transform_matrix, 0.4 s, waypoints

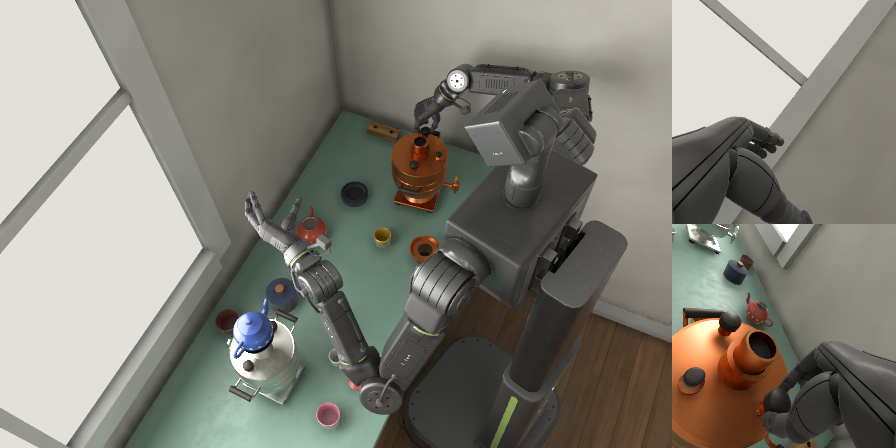R 516 -327 248, 1 2 -100, 62 79 2, 12, tips 13 21 104, 13 55 105, 5 37 53, -8 34 48, -18 34 43. L 454 277 639, 68 -73 2, -70 -65 -30, 81, tips 13 10 103, 18 -89 104, 3 -90 105, -11 -90 102, -24 -88 86. Base. Camera -231 704 1748, 41 -35 -84, -74 -66 -9
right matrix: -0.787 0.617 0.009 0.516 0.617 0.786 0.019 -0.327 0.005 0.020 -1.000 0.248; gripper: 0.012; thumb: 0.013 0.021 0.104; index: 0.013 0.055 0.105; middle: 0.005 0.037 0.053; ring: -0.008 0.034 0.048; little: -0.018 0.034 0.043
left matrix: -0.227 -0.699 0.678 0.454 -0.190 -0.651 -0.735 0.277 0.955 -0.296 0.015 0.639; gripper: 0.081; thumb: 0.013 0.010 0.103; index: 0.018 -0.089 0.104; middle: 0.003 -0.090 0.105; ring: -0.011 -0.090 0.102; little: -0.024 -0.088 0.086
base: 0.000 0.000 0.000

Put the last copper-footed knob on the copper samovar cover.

right matrix: -0.786 0.618 0.009 0.516 0.618 0.786 0.018 -0.327 0.004 0.020 -1.000 0.240; gripper: 0.000; thumb: 0.014 0.036 0.100; index: 0.015 0.041 0.100
left matrix: -0.227 -0.699 0.678 0.453 -0.190 -0.651 -0.735 0.277 0.955 -0.296 0.015 0.639
